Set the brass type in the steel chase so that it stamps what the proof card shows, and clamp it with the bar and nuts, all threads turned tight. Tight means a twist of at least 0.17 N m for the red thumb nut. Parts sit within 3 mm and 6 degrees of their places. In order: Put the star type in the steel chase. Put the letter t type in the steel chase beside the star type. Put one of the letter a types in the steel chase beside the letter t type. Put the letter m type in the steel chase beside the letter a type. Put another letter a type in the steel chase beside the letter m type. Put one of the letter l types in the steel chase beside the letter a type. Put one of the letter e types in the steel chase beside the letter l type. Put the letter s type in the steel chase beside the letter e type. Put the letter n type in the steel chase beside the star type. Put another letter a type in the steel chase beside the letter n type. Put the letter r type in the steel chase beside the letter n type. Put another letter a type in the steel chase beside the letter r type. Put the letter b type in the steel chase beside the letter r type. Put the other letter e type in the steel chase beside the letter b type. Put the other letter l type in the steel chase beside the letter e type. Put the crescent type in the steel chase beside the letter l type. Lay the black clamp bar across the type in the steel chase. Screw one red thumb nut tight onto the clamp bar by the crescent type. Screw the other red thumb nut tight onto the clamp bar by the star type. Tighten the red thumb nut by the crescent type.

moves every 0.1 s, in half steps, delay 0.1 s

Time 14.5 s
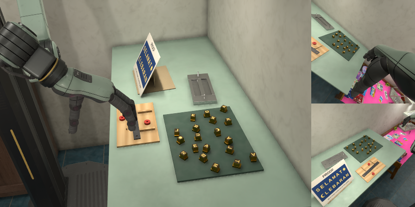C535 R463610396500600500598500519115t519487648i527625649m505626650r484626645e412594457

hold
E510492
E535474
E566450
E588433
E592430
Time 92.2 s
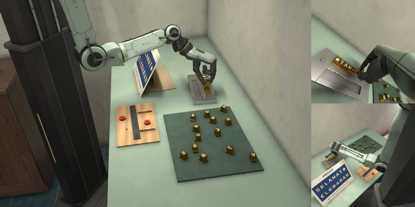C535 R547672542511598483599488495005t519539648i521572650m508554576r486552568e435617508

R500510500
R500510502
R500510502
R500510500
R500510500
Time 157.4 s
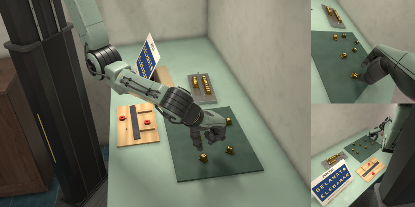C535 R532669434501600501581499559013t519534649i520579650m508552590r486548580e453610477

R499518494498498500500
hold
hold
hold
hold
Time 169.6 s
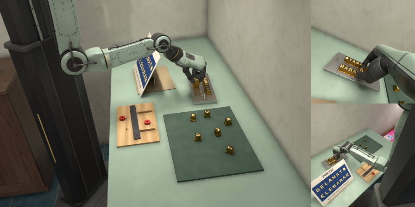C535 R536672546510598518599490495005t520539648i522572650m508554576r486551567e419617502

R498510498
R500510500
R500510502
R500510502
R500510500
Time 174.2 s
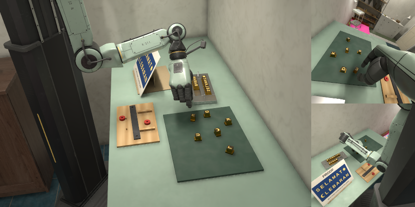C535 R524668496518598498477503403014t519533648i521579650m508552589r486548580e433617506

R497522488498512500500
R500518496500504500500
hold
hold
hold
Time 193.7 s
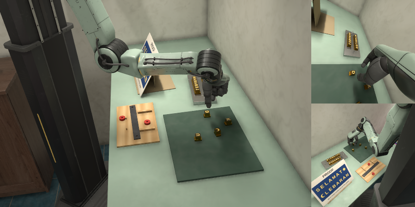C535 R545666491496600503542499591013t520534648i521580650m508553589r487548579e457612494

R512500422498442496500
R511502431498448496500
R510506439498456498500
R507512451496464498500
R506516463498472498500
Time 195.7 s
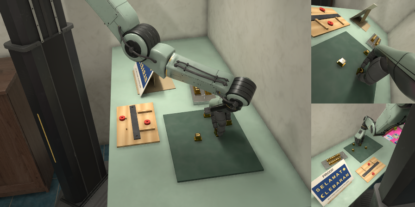C535 R547679467500600500483500599010t520536648i521577650m508553589r487548579e485595475

Rt500502500i500497499
Rt500504499i500495498m500500497r500500497
Rt501507497i501493497m500500496r500500496
hold
Rt501510497i502491497m500500496r500500497
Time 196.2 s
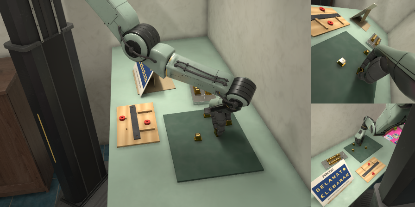C535 R547680467500600500483500599005t520539648i521573650m508553586r487548576e485595475

R500498500m500500496r500500497
R500484500i501491498m500500496r500500497
R500468502m500500496r500501497
R499454510500508500500m500500496r500501497
R496448522502518502500
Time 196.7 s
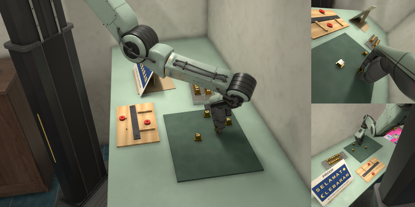C535 R547675467501600500484500599004t520539648i521573650m508553580r487549572e484596476

R492458541502532502500m500501497r500501497
R490474557504546500500
R489488571504556500500
R490494577504560500500m500500499r500502499
R486498582506562499500
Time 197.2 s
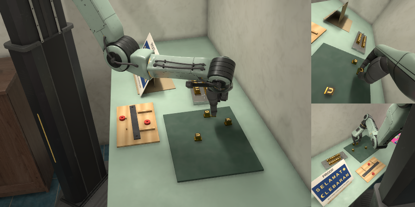C535 R545666482501600502523498597005t520539648i521572650m508554576r487550568e467607486

R486500582506564497500
R488502582504564498500
R488502582504564498500
R488500576504560496500
R489500567503554494500
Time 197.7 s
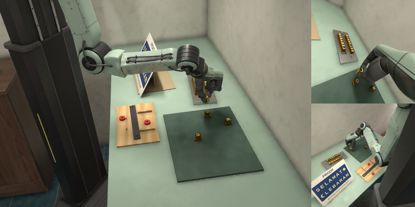C535 R541666504503600504574495567005t520539648i521572650m509554576r487552568e441616501

R490500563504550496500
R492502557502544496500
R491502549502540496500
R491502547502538496500
R493502547502534496500
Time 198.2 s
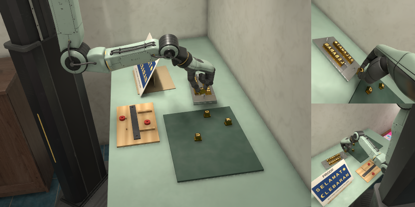C535 R538666520507600503595492529005t520539648i521572650m509554576r487552568e422617505

R494502545502532496500
R494506541500532498500
R494514539500530498500
R495520533502524498500
R498522518502514498500
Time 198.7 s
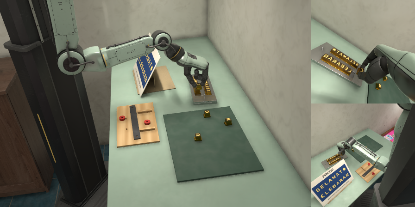C535 R536669531510599501599490499005t520539648i521572650m509554576r487552568e418617502

R499518508
R500510502
hold
hold
hold
R500502498502500500500
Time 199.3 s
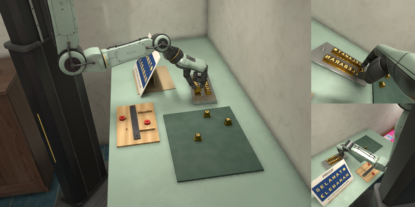C535 R536672533511599501599489495005t520539648i521572650m509554576r487552568e418617502

R500506496506500499500
R500508496510500501500
R500510496512500501500
R500510498510500499500t500508498
R500510502
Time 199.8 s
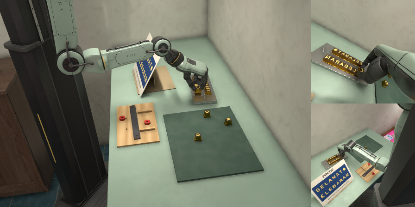C535 R536674532511599508599490495005t520539648i521572650m509554576r487552568e417616502

R498510502
R500510502
R498510502498500502500
R496508500498500504500
R498506500497500508500
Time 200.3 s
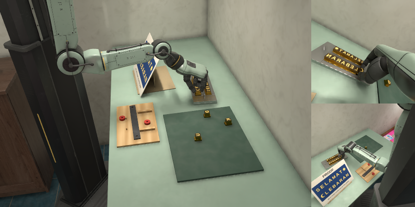C535 R536677533510599509599491495005t519539648i521572650m509554576r487552568e417617502

R504506502491500513500
R504508504489500513500
R504506504491500509500
R502504502492500505500
R500500500496500502500
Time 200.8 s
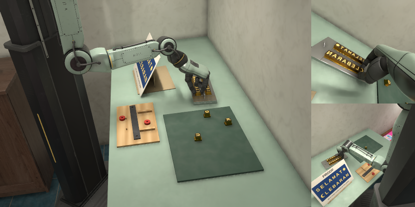C535 R536679533501600501600499495005t519539648i521572650m509554576r487552568e423617503

hold
hold
hold
R500500500t501504499i501496499
Rt500499500i500501500
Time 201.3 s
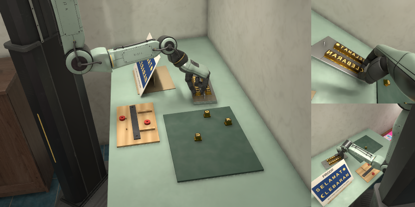C535 R536679533500600500600500495005t519539648i521572650m509554576r487552568e424617504

hold
hold
Rt500499500i500501500
Rt500499500i500502500
Rt500496500i499505500
Ri499504500
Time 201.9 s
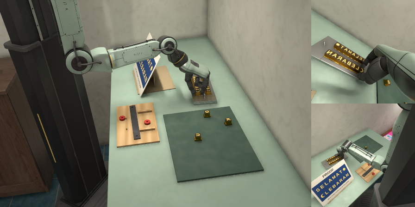C535 R536679533500600500600500495009t519536648i521575650m509554576r487552568e424617504

Ri499503500m500499503r500498503
Rm500500505r500499506
R500492500m500497507r500499506
R500480500m499499508r500499507
R498464498m499500505r500498505
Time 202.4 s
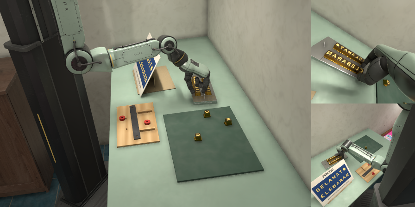C535 R536678533500600500600500495013t519533648i520579650m509552582r487551574e424617504

R498450498m500501505r500498505
R489450495
R479458488
R472474485m500501502
R472490485
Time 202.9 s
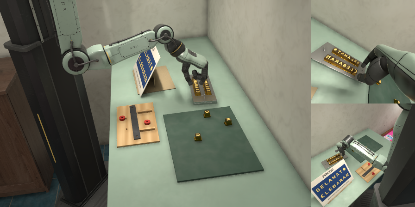C535 R533666531501600500600499495013t519533648i520579650m508552588r487548580e421617503

R481500490
hold
R500500500
hold
hold
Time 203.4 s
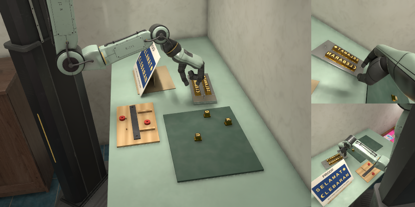C535 R530665529500600500600500495014t519533648i520579650m508553589r487548580e417616502

Rt501498501i500503501
Rt500488503i499515502
Rt500472503i499528502
Rt500463500i499537498
Rt500468496i500528496
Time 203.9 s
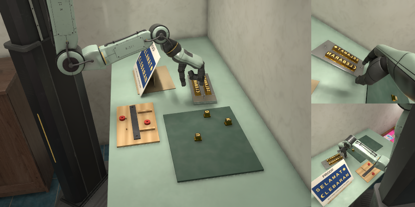C535 R530665529500600500600500495044t519514652i519601653m508553589r487548580e417616502

Rt501480496i501517496
Rt500491498
hold
Ri500501500
Rt500502500i500496501
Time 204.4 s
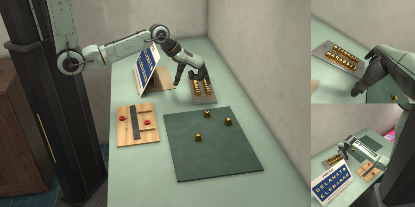C535 R530665529500600500600500495082t519487648i520624648m508553589r487548580e417616502

R507500491t500505501i500490501
R518500480500502500500t500509501i500488501
R530498463500506500500t500510501i500489500
R541498444500510500500t500511500i500490500
R543498423500512500500t500511500i500489499
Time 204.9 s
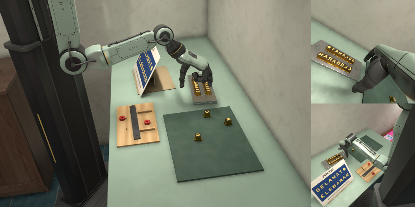C535 R535665523500600501600500492065t520498649i520610650m508553589r487548580e420617503

R543496403500514500500t500511500i500489494
R531498392500514500500t500509498i500490488
R519496386498514498500t500510491i501491484
R502496383498516498500t501511484i502491487
R490498382498516500500t502509483i502491493
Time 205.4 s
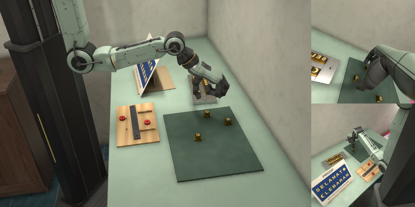C535 R544664495501600501598500479038t520515644i521592635m508553589r487548580e428617505

R478498384498516500500t502508488i501496497
R468498387498516500500i501497500
R457498392498516500500
R445498395496516500500t500501500
R438498400496516502500t500501500i500499500
